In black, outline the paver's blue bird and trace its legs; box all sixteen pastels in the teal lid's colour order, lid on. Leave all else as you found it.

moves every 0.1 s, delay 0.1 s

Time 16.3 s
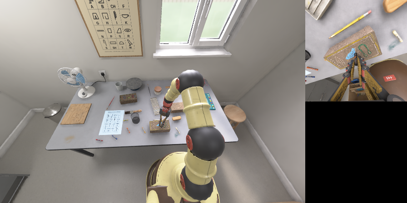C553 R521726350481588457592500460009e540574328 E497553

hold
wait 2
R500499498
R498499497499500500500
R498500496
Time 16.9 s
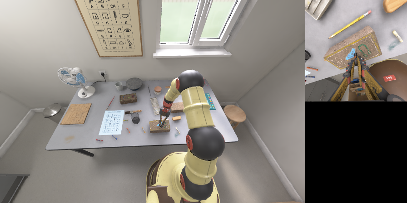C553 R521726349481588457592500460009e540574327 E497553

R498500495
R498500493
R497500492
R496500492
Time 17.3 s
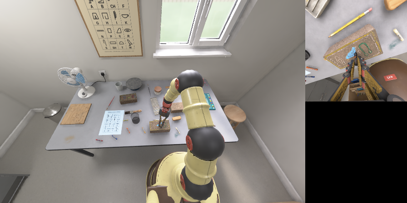C553 R520726348481588456592500460009e539574327 E497553

R495500493
R495500494
R495500495
R495500496
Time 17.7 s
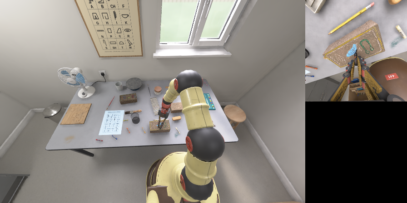C553 R518726346481588456592499460009e538574326 E497553

R494500497
R493500497
R493500497
R493500498500500501500
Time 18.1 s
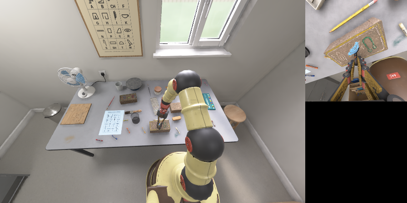C553 R515726346481588456592499460009e536574326 E497553

R493500498
R493500498
R494500498
R494500497
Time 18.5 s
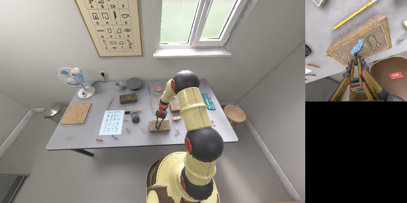C553 R512726345481588456592500460009e534574326 E497553

R494499496
hold
R499499498
hold
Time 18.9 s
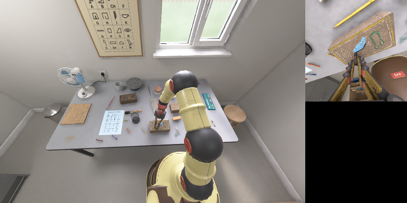C553 R510726344481588456592500460009e533574325 E497553

hold
R500499499
R499499498
R497500497
hold
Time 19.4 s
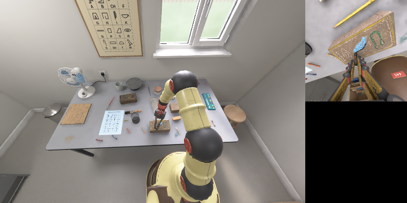C553 R510726344481588456592500460009e533574325 E497553

R499499497
R499499498
R499500499
R499500500
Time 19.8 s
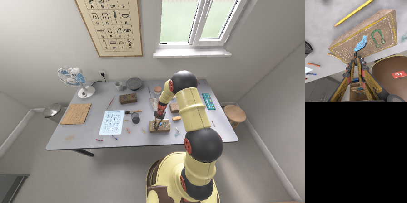C553 R509726344481588456592500460009e532574325 E497553

R500500501
R500499502
R501499503
R501500504
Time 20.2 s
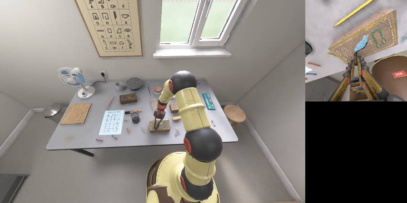C553 R508726344481588456592500460009e532574326 E497553

R501500505
R501499506
R500499506
R501499505
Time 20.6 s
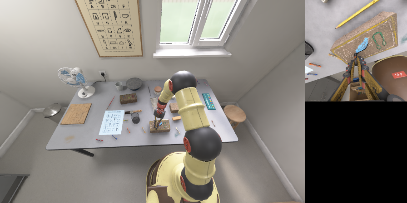C553 R509726346481588456592500460009e532575327 E497553

R502499503
R504499503
R505499503
R506499503
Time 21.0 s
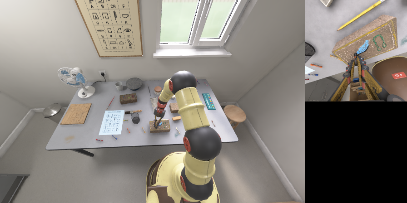C553 R509726348481588456592500460009e533575327 E497553

R506499503
R506500503
R507500502
R507499502
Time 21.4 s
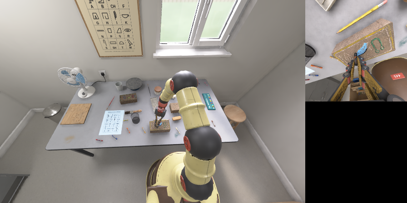C553 R511726350480588456592500460009e535575328 E497553

R507499503
R506500504
R506500504
R506500503
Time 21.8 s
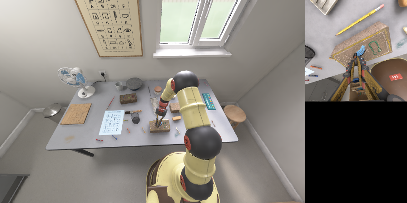C553 R513726351481588456592500460009e536576329 E497553

R507499502
R507499501
R507499501
R507499501
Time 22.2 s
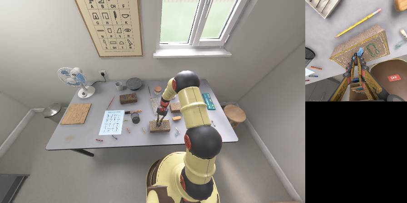C553 R515726352480588456592500460009e537576329 E497553

R507499502
R507499502
R507499502
R507499503
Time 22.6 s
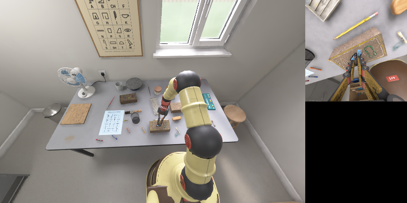C553 R517726353480588456592500460009e538576329 E497553

R506499503
R505499504
R504499504
R504500503
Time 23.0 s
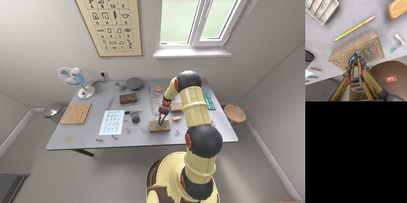C553 R520726355481588456592500460009e540577330 E497553

hold
R504499499
R504500498
R505500497
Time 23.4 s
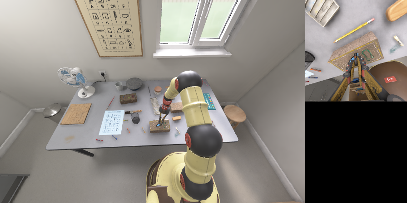C553 R521726356481588456592500460009e540577330 E497553

R505499496
R505500495
R504500495
R503500495
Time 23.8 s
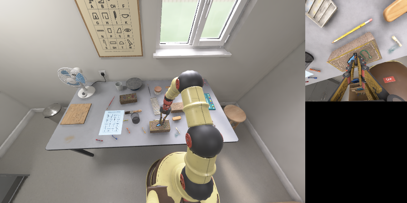C553 R522726355481588456592500460009e541576329 E497553

R502499494
R501500494
R499500494
R498499493
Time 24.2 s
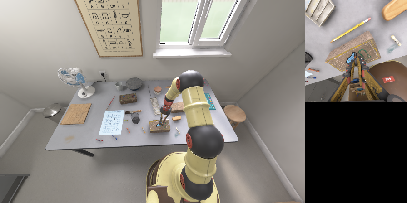C553 R522726354481588457592500460009e541576329 E497553

R498499491
R498500491
R498500492
R498499493
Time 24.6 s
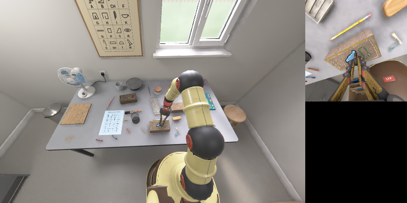C553 R521726351481588456592500460009e540575328 E497553

R498499493
R498500495
R499500496
hold
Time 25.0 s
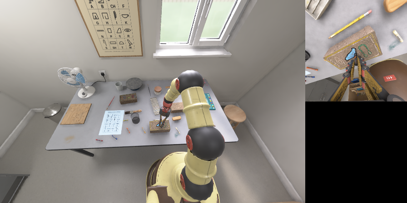C553 R521727349481588456592500460009e540575328 E497553

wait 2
R501500498
R503500499
R504499498
R505500498
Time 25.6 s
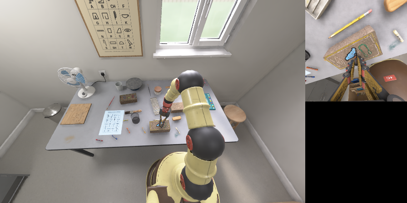C553 R521726349481588456592500460009e540575328 E497553

R506500498
R506499498
hold
R503500499
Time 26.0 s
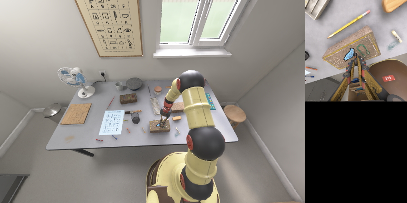C553 R523726349480588456592500460009e541575328 E497553

R502500501
R502499502
R502499503
R502500502
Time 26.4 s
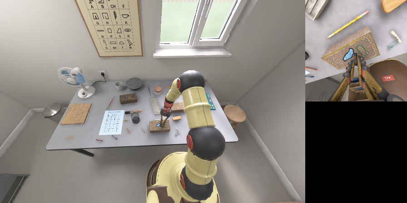C553 R523726350481588456592500460009e542575328 E497553

R502500502
R502499501
hold
R500499498
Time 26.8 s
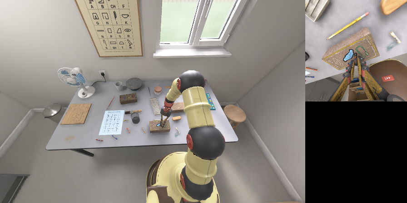C553 R523726350481588456592500460009e542575328 E497553

hold
R499499497
R499499496
R499500496
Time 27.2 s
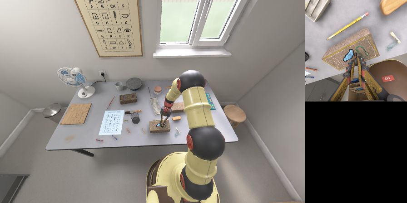C553 R523726350481588456592500460009e541575328 E497553

R500500495
R501499495
R502499493
R503500493
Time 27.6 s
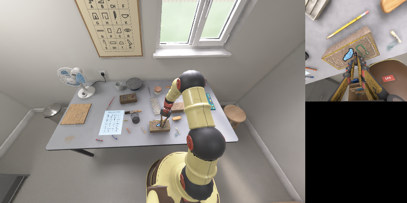C553 R523727349481588456592500460009e541574327 E497553

R503500494
R502499495
R502499496
R501500497
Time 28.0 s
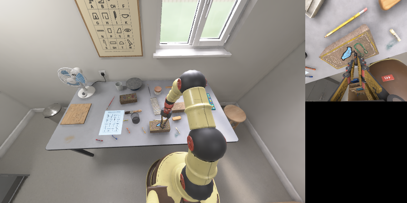C553 R523727347481588456592500460009e542574326 E497553

hold
R500500500
hold
R500499501
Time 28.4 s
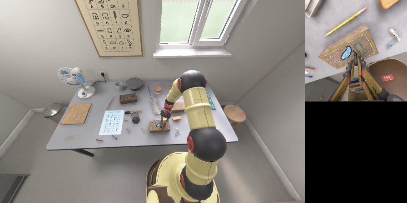C553 R523727347481588456592500460009e541574327 E497553

R500500502
hold
R500499503
R499499503
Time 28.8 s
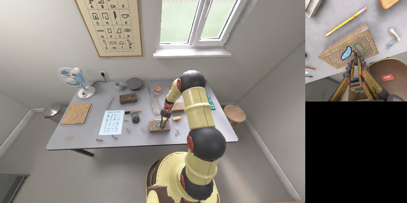C553 R523727347481588456592500460009e541574327 E497553

hold
R499499500
R498499499
R497499499
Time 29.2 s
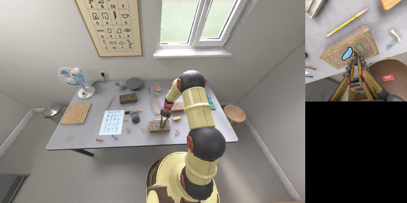C553 R523727348481588456592500460009e541574327 E497553

R495499499
R494499499
R494499498
R495499498
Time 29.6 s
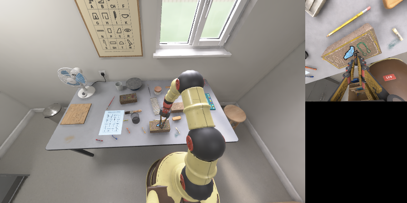C553 R521727347481588456592500460009e540574327 E497553

R496500498
R497500499
hold
hold
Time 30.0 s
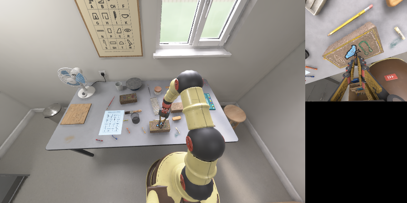C553 R519727347481588456592500460009e539574327 E497553

hold
R499493499
R497487499
R492482500
R489482499
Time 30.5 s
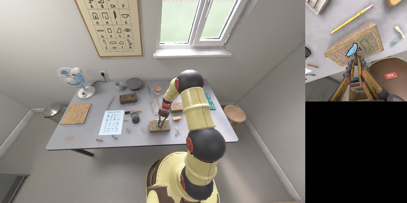C553 R518724347481588456592500460009e539573325 E497553

R490486499
R493491499
hold
R500497500
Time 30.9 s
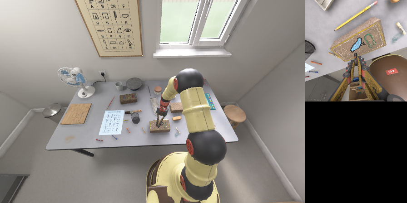C553 R514719347481588456592500460009e537569323 E497553

hold
hold
hold
R501492505
R501488514501501499500
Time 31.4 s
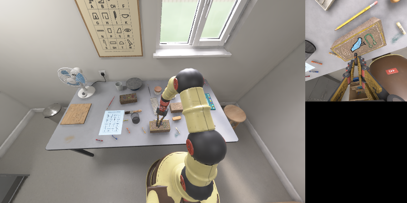C553 R514718348481588456592500460009e537569323 E497553

R500492533503508495500
R499501549505516489500
R498508557508523485500
R498512557511528483500
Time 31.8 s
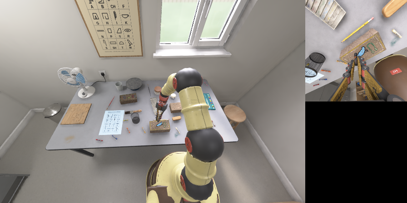C553 R513717363484591463584493446009e536570325 E497553

R499516552513531484500
R499518548514532486500
R499521545514530488500
R499522542513526490500
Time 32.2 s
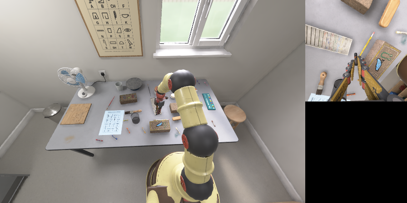C553 R513726387494599486547491412009e531577330 E497553

R499521537511520493500
R499517531509515496500
R500511521506510498500
R501506512503506499500
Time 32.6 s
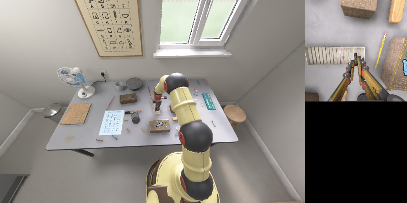C553 R512733399499600498527498404009e529583333 E497553

R501502504
R501500501
R501498500501500500500
R501498499
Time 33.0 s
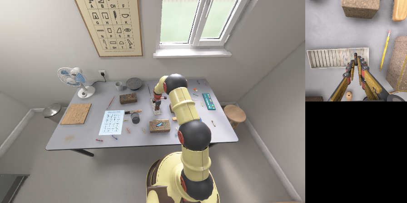C553 R512734401500600500523500403009e528585335 E497553

hold
hold
hold
R502502494
R504506489
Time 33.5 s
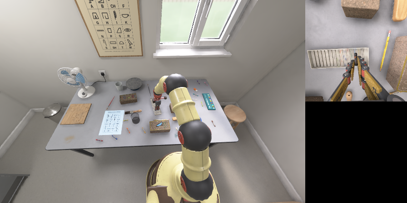C553 R512734401500600500523500403009e528585335 E497553

R506511485
R506512485
R504512489
R502508495500500500510
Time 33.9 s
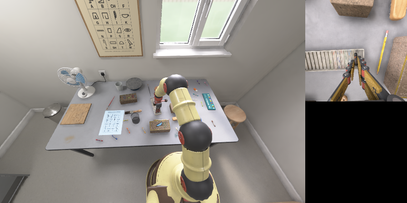C553 R514740396499600500523500403009e528586335 E497553

R501503498500500499506
R501500499
hold
hold
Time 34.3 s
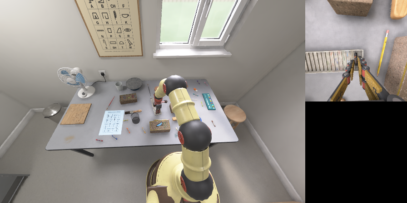C553 R514742395500600500523500403015e528587335 E497553

hold
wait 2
R498490497
R494482492500501501514
R484472481500510501500
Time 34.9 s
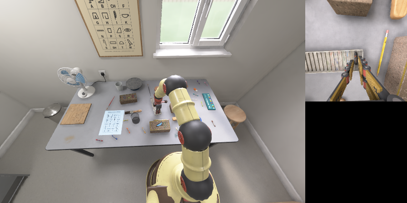C553 R513740394500600500523500403015e528584333 E497553

R474468469500520500500
R467468464500528499500
R466473462499533500500
R467479463499536500500
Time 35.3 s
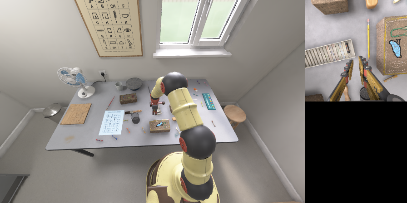C553 R502728383500600501493501400026e521572322 E497553

R468483464499537500500
R467490464499536500500
R467496463499535501500
R469505464499532501500
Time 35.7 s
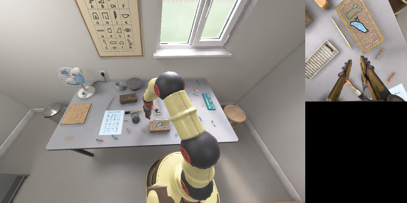C553 R490722370501600501450501414029e516567315 E497553

R471511467499529501500
R476515471499523500500
R480514477499517500500
R486510484500510501500
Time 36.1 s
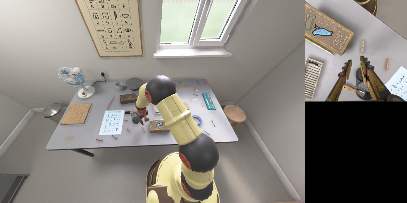C553 R477727356501600500418501443029e506569310 E497553

R492506490500505501500
R498502494500502501500
hold
hold
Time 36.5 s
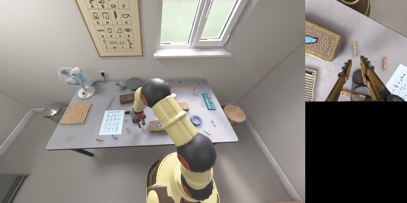C553 R474730352500600500414500450029e505570309 E497553

hold
R503502496
R506506491500501500500
R511512483500502500500
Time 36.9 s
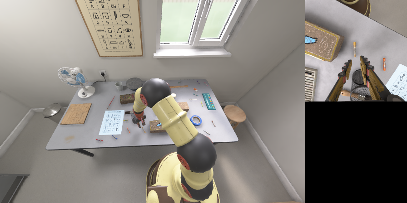C553 R474731351500600500414500450029e505571310 E497553

R513516479500502500500
R512520482500502500500
R507519490
R503514496
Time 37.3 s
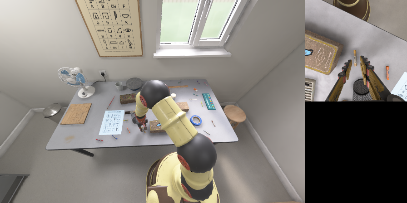C553 R478739345500600500412500452029e503574311 E497553

R502508498
R501502500
R501500499
hold
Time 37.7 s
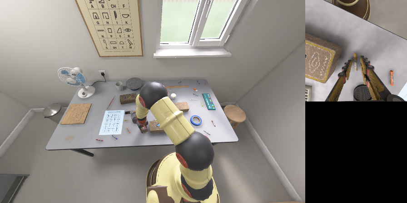C553 R479742344500600500412500452029e503576312 E497553

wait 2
R501500499
R501503499
R501505499
R501505500
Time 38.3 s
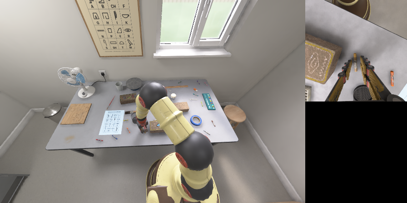C553 R479744344500600500412500452029e502577313 E497553

R501498499
hold
hold
hold
